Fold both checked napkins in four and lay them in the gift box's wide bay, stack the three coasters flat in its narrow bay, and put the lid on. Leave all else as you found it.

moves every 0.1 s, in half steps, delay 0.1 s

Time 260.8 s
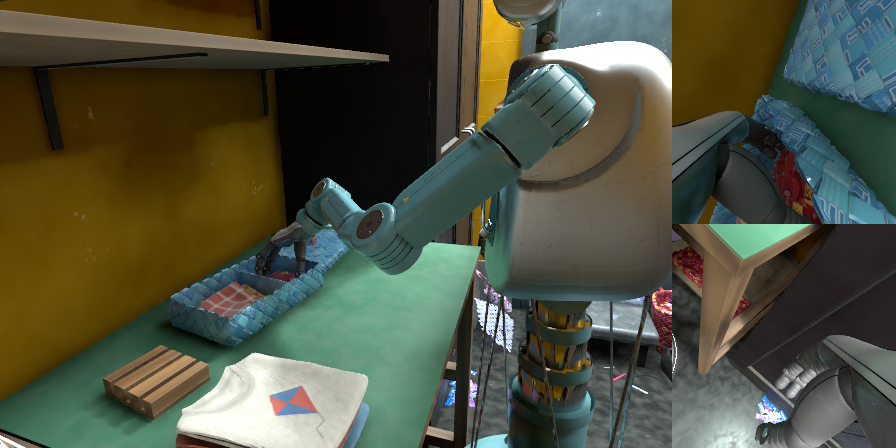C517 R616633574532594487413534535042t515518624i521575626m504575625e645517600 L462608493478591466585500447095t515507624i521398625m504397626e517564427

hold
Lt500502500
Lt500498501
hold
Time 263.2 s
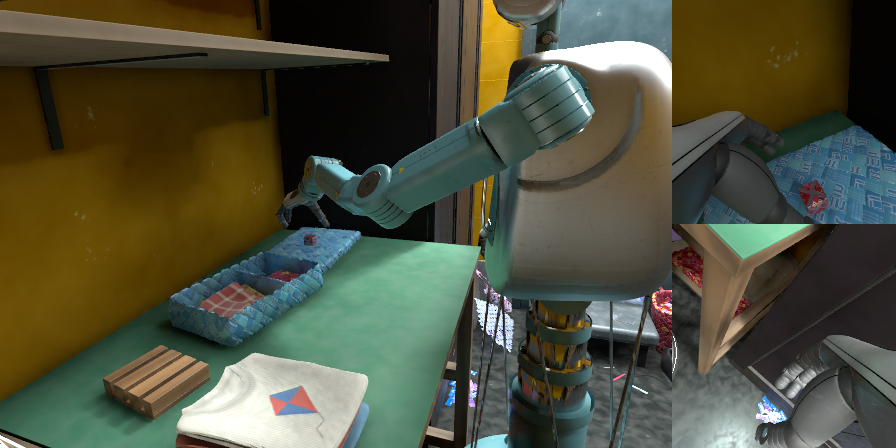C517 R616633574532594487413534535042t515518624i521575626m504575625e645517600 L473592551518587546593500464096t515512623i521394624m504394625e519552454

hold
hold
L506520506t500497501i500507501m500503500
L510542514t500492501i500512501m500508500e508496516
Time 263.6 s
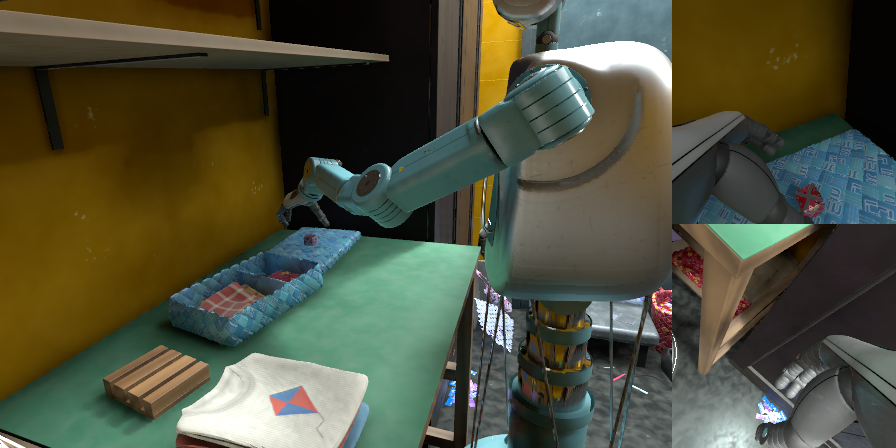C517 R616633574532594487413534535042t515518624i521575626m504575625e645517600 L473594552518586547593500464096t515512623i521396625m504394625e519553454

L514552518t500488501i500515501m500512500e508490520
L510548516t500489501i500512500m500512500e510490522
L508542510t500488500i500512500m500512500e510492520
L502532504t500488500i500511500m500512500e506494514
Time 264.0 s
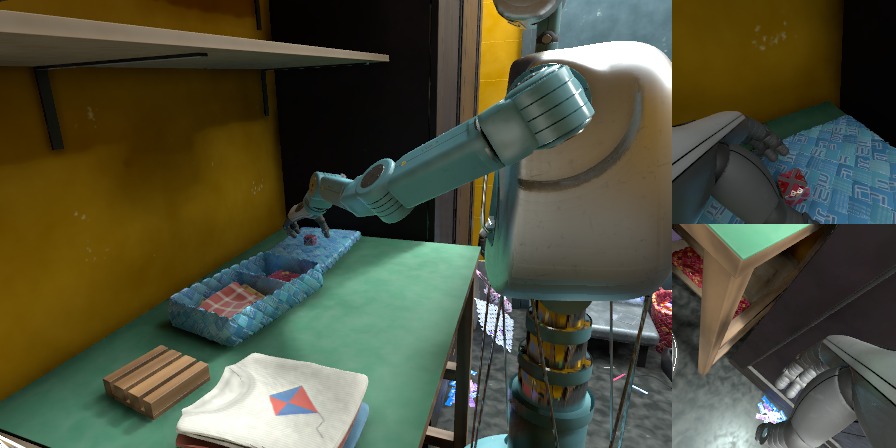C517 R616633574532594487413534535042t515518624i521575626m504575625e645517600 L476604555518586547593500464072t515498625i521414625m504409625e521551459

L500518500t500489500i500510500m500512500
Lt500489500i500505500m500511500
Lt500497500i500503500m500505500
Lt500497500m500505500
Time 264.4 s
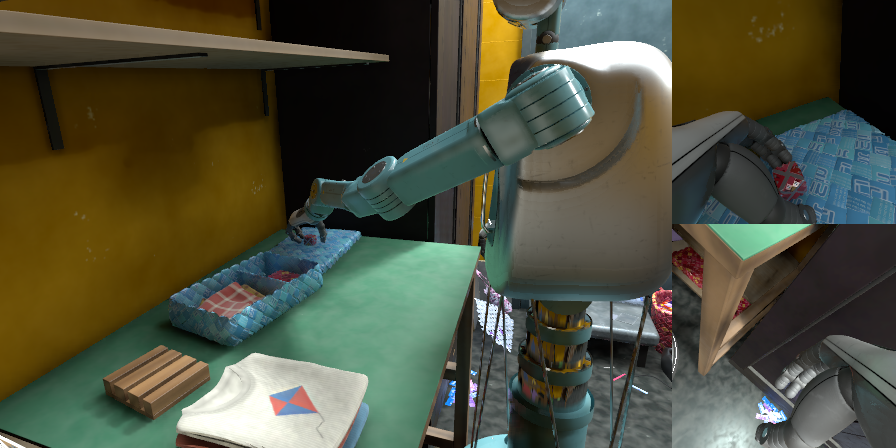C517 R616633574532594487413534535042t515518624i521575626m504575625e645517600 L476606556518586547593500464050t515486625i521422625m504420625e521550459

Lt500497500
Lt500498500i500502500m500502500
Lt500493499i500506499m500503499
Lt500488498i500510499m500506499
Lt501485497i500511498m499507499
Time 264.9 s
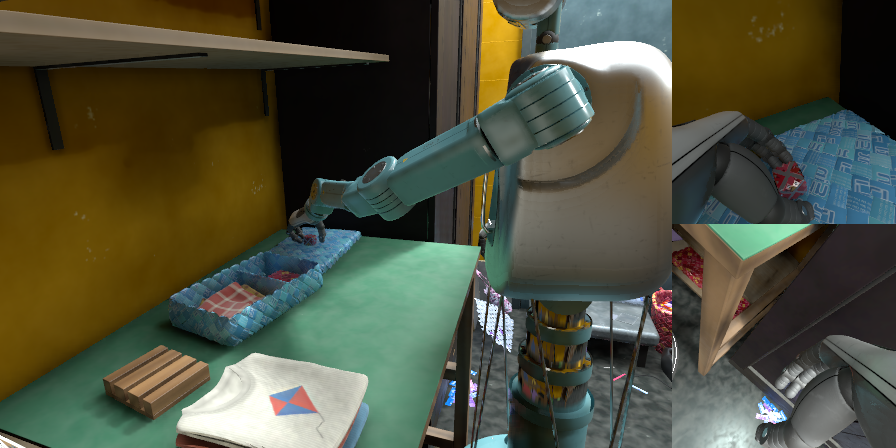C517 R616633574532594487413534535042t515518624i521575626m504575625e645517600 L476606555518586547593500464042t516482624i521427625m505422625e521551459

Lt501487497i500509498m499507499
L500502500t501490498i500508498m500506499
Lm500505500
L500496500t500490498i499508498
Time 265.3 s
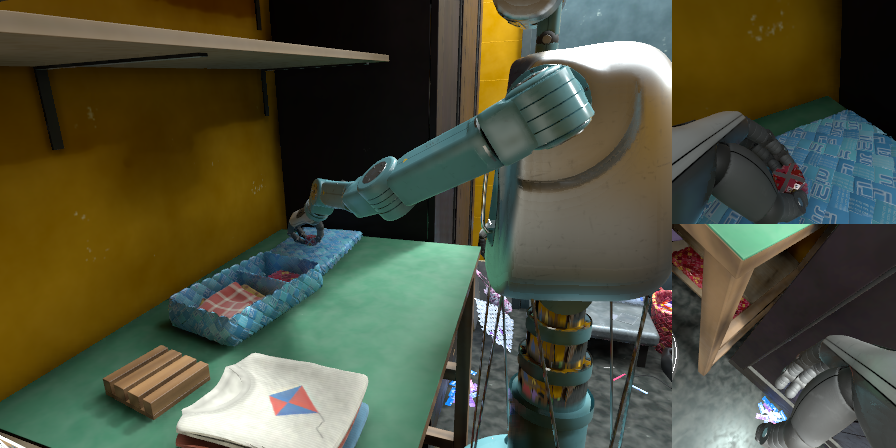C517 R616633574532594487413534535042t515518624i521575626m504575625e645517600 L476606555518586547593500464027t516473623i521433624m504430623e521551459

L500474500i499509499e484486490
L500448502t500491499e468472482
L500426500t501493499i500508499e458458477
L498418496t502494499i500507498m500501500e458452475
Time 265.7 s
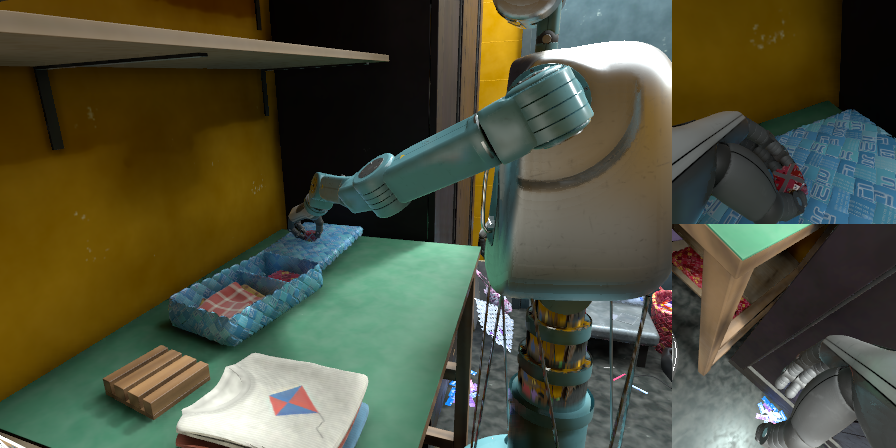C517 R616633574532594487413534535042t515518624i521575626m504575625e645517600 L476599556518587547593500464026t514473623i521433625m504431624e516546456

L492418484t502492498e458456467
L486430466500502500500t502490498i500508498m500502500e461468455
L475456438498504500500t502488497i500509498e461484431
L465480416500506498500e463496413
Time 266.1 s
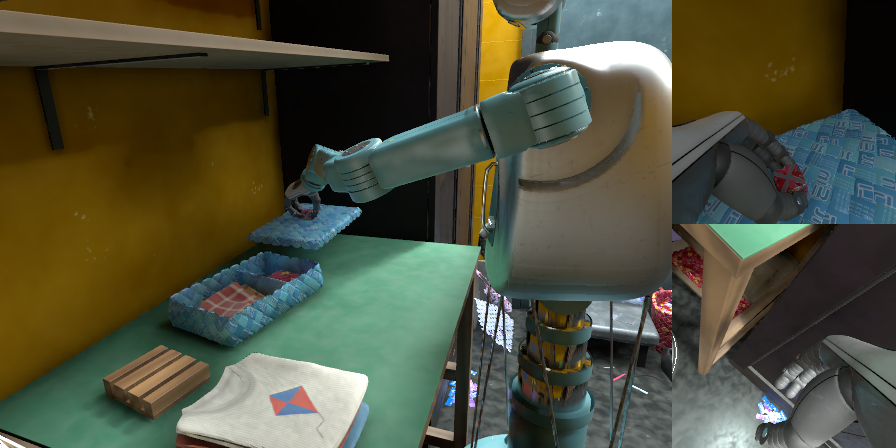C517 R616633574532594487413534535042t515518624i521575626m504575625e645517600 L474583550518587547593501463026t515473624i521433625m504431625e508539446

L459496401500508498500t502486496i499512497m500504499e471510406
L457498399500508500500t502486497
L459500399500508500500
L459500401500508500500
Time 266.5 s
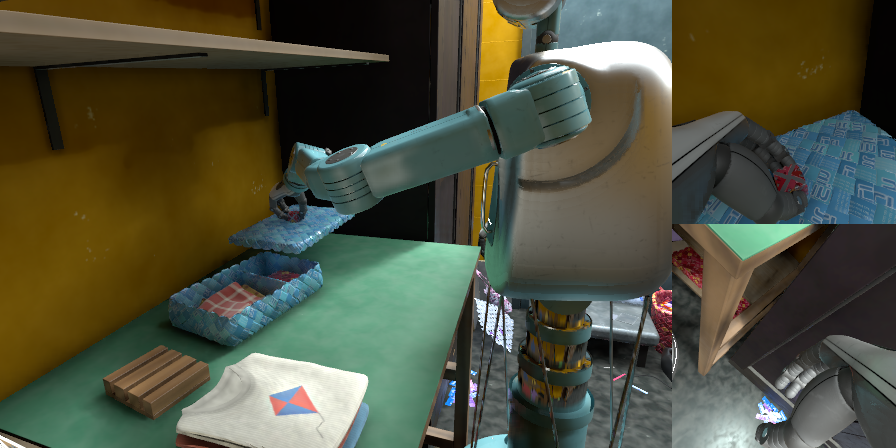C517 R616633574532594487413534535042t515518624i521575626m504575625e645517600 L466582530520587546591500459025t515473624i521434625m504432625e503540426

L459500401500508498500
L459498401500508498500
L459498401500508500500e499488426
L459498401500506500500t502491498i500508498m500502500e503486432
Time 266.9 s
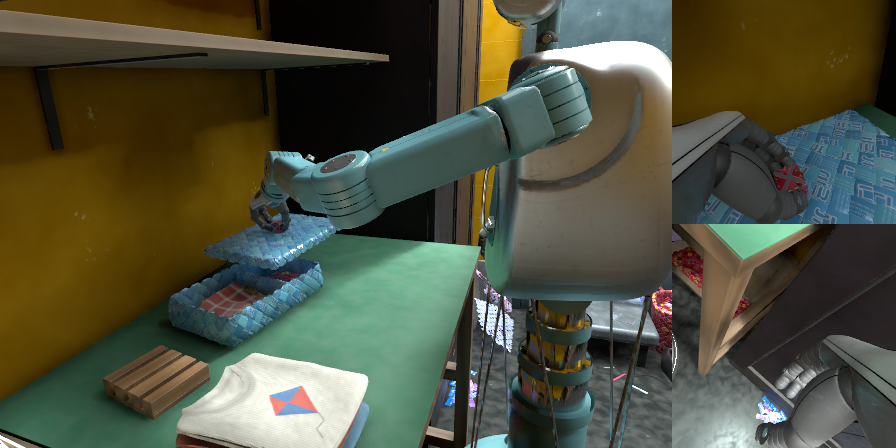C517 R616633574532594487413534535042t515518624i521575626m504575625e645517600 L458582509523586545589500454025t515473624i521434625m504432625e502539409

L459498401500506500500e507490438
L459500401500506500500e509494446
L461500405498506500500
L465498416500506500500t501489497
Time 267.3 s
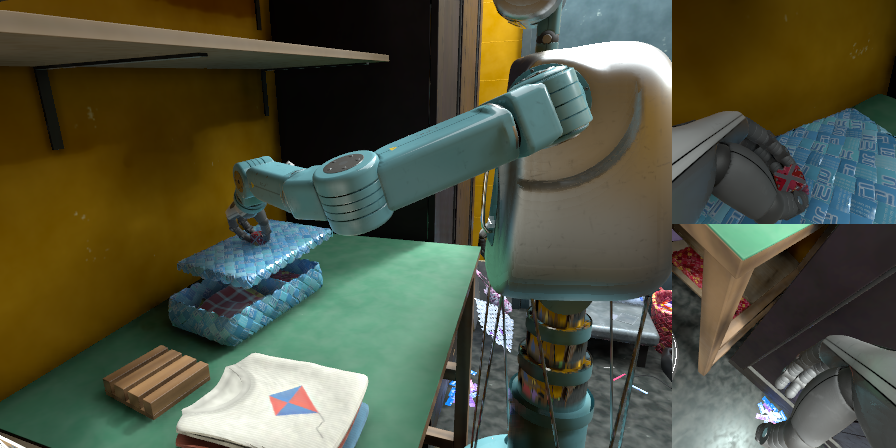C517 R616633574532594487413534535042t515518624i521575626m504575625e645517600 L449582488525587543587500450026t516474624i522434625m504432625e505537397

L473500436500506500500t501488497i499510497
L481500456t501489497i499509497
L490500478t502488497i499510497m500503499
Lt502486496i499511497
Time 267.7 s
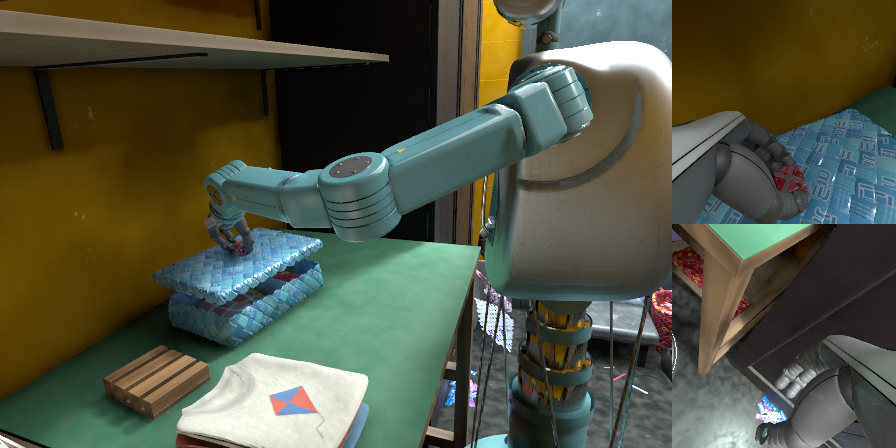C517 R616633574532594487413534535042t515518624i521575626m504575625e645517600 L444582475526587543585501447026t515474624i521434625m504432625e506537393

Lt502485496
Lm500503499
L502500500t502486496
L514510496500498500500
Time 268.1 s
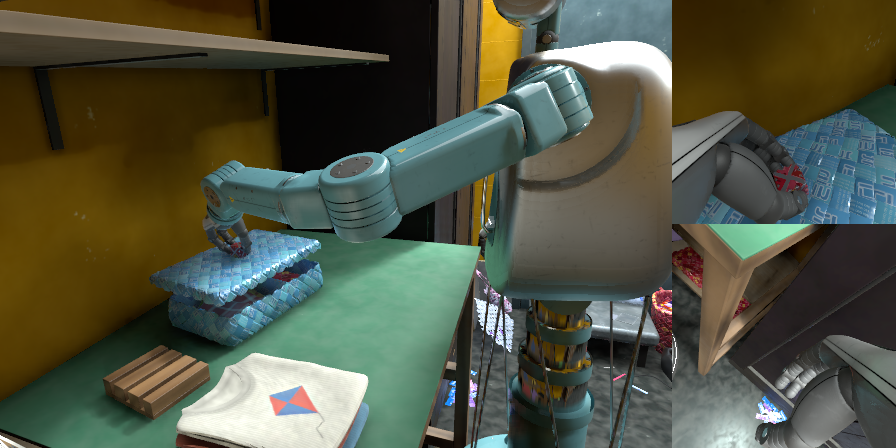C517 R616633574532594487413534535042t515518624i521575626m504575625e645517600 L444582475526587542585500447025t515473624i521433625m504432625e506537393

L526522490500496498500
L526530490500496498500
L516530492
L508528498
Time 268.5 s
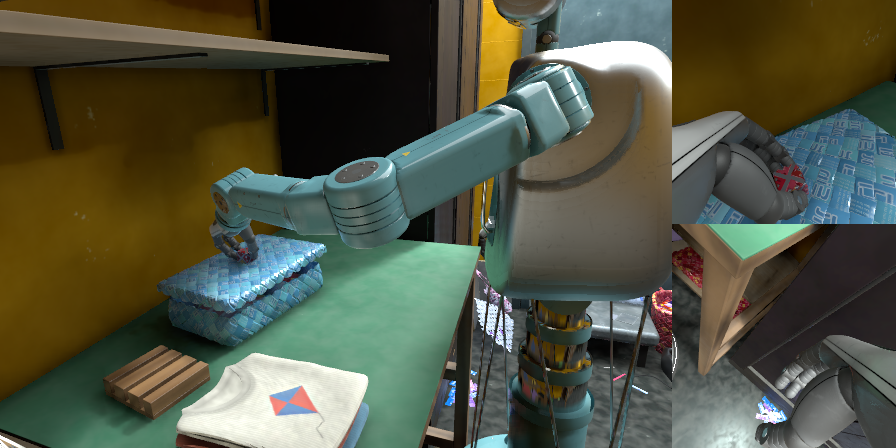C517 R616633574532594487413534535042t515518624i521575626m504575625e645517600 L449586473526587543586500449025t515473624i521433625m504432625e508540389

L502524498
L500522500
L500520500
L500522500
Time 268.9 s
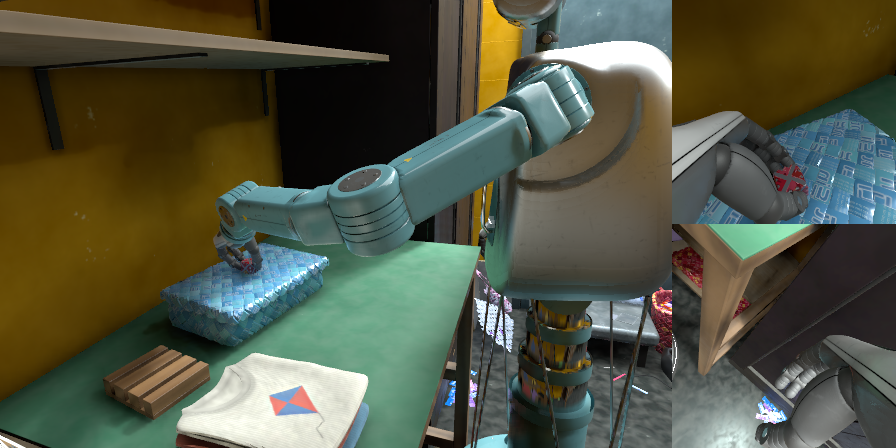C517 R616633574532594487413534535042t515518624i521575626m504575625e645517600 L449591473525587543586500449025t515474624i521434625m504433625e509542390

L500518500t502487497i500509498m500502500
L500510500500498500500t502490498i500508498m500501500
Lt502489498m500502500
Lt502488497i500510497m500502499
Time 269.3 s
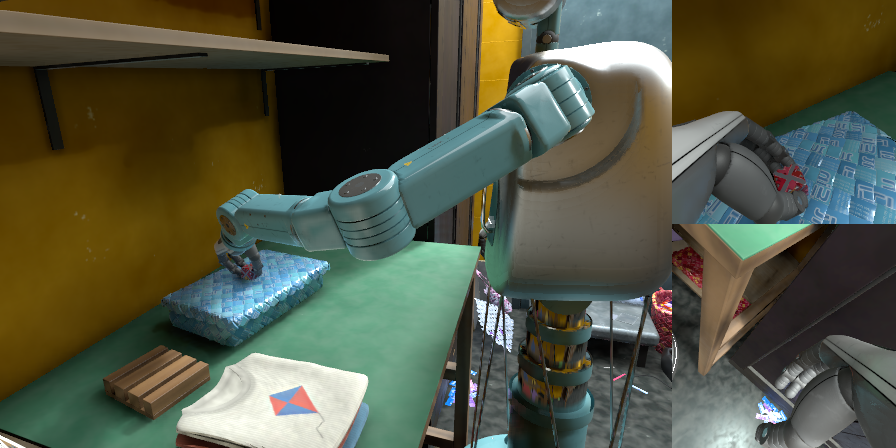C517 R616633574532594487413534535042t515518624i521575626m504575625e645517600 L449594473525586543586500450026t515474624i521434625m504432625e509543390

Lt502486496i499511497m500503499
Lt502489497i499508498m500502499
L502502500t500496499i500503499m500501500
L502500498t500501500i500499500m500499500
L502500498t500502500i500499500m500499500
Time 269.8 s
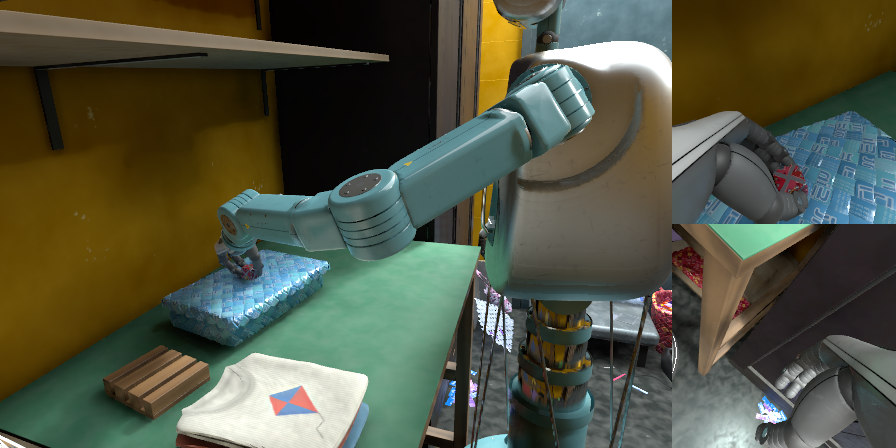C517 R616633574532594487413534535042t515518624i521575626m504575625e645517600 L449594473525586543586500450027t515474624i521433625m504432625e509543390

Lt500502500i500498500m500498500
Lt500503500i500498500m500497500
L500500500t500506500i500493500m500494500
Lt500511501i500488500m500487501
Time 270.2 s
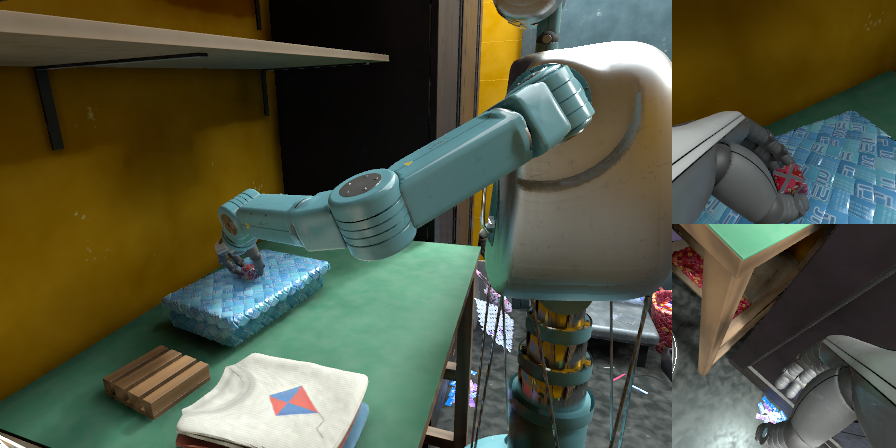C517 R616633574532594487413534535042t515518624i521575626m504575625e645517600 L449594473525587543586500450034t515478624i521429626m504429625e509542390

L500496500t500513501i500486500m500482500
L500476500i500491500m500483500e494482494
L502452500m500491500
L516442494m500501500
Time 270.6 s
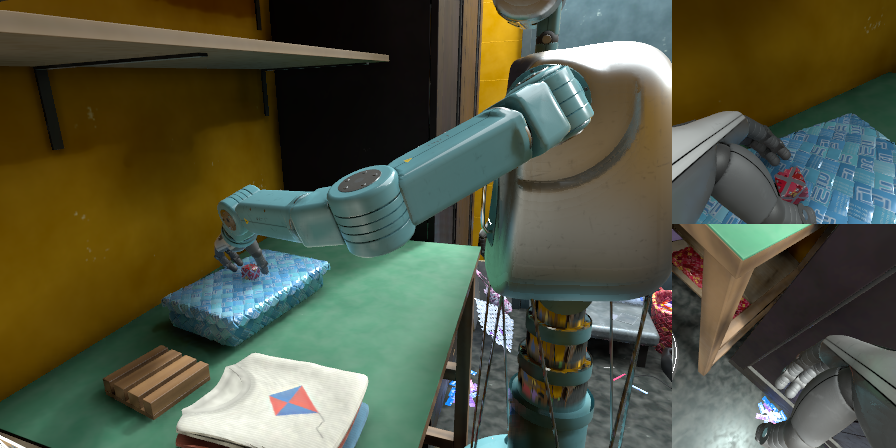C517 R616633574532594487413534535042t515518624i521575626m504575625e645517600 L449589473525587543586500450062t515490625i521416626m504410625e509539388

L536448484m500505501
L564462473m500505500
L586474465
L595480461
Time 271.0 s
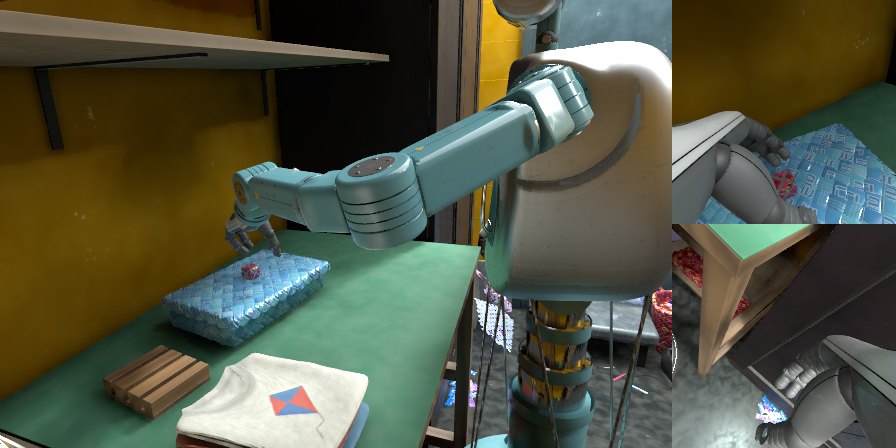C517 R616633574532594487413534535042t515518624i521575626m504575625e645517600 L462580468525587543587500450060t515491625i521416626m504415625e514534376

L593480461
L576484469
L556490477
L528496488
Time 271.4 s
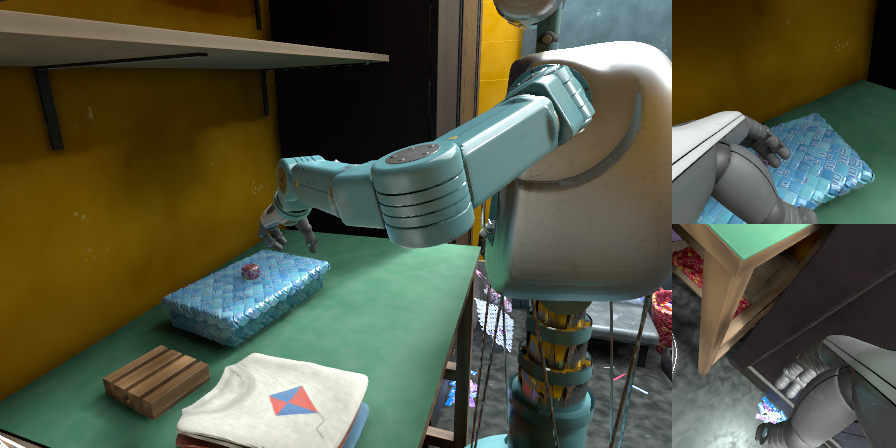C517 R616633574532594487413534535042t515518624i521575626m504575625e645517600 L478577462525587543587500450060t515491625i521416626m504415625e522530365

L510500496
L500500500
hold
hold
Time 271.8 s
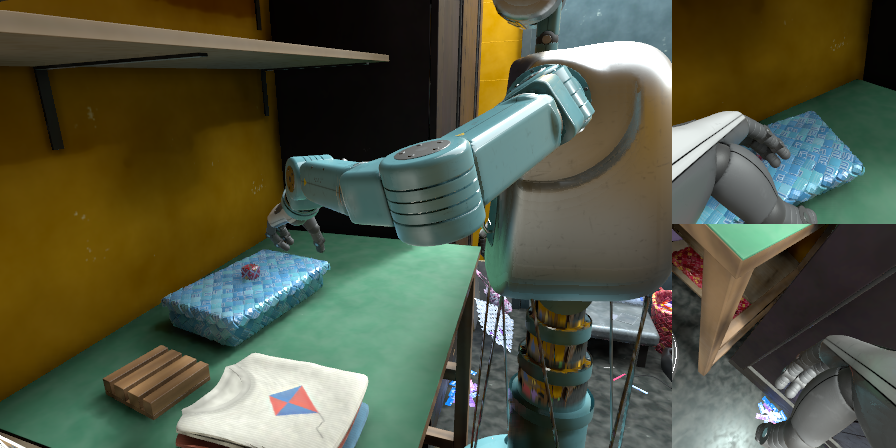C517 R616633574532594487413534535042t515518624i521575626m504575625e645517600 L479577461525587543586500450060t515491625i521416626m504415625e523529364

hold
hold
hold
hold
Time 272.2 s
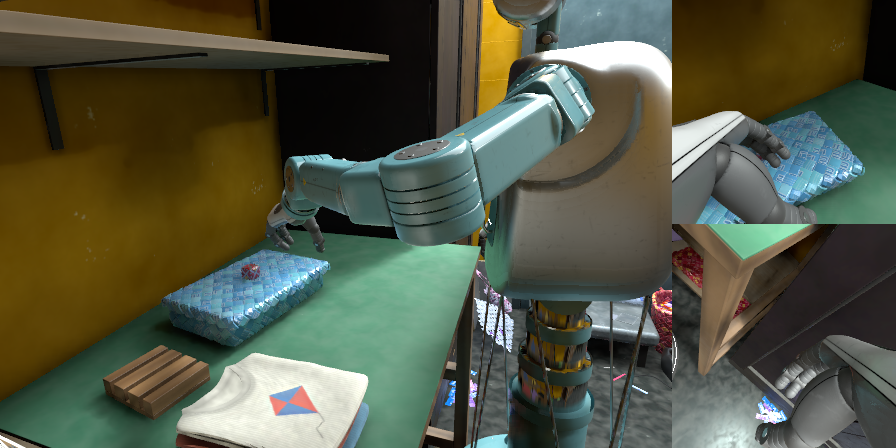C517 R616633574532594487413534535042t515518624i521575626m504575625e645517600 L479577461525587543586500450060t515491625i521416626m504415625e523529364

hold
hold
hold
hold
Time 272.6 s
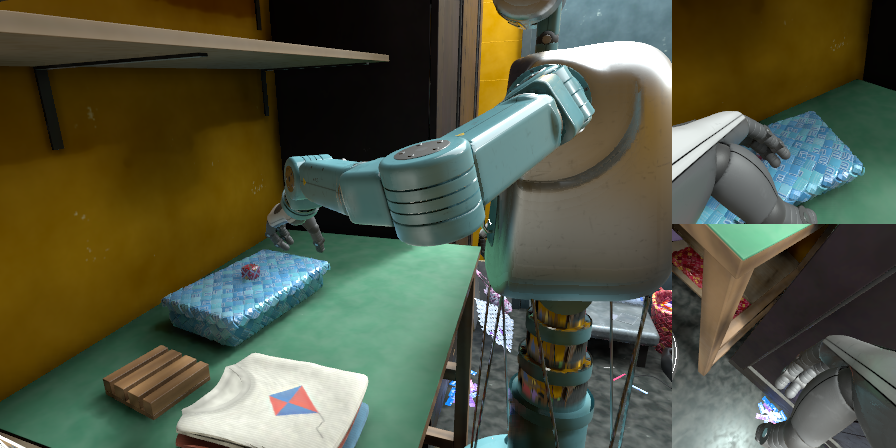C517 R616633574532594487413534535042t515518624i521575626m504575625e645517600 L479577461525587543586500450060t515491625i521416626m504415625e523529364

done
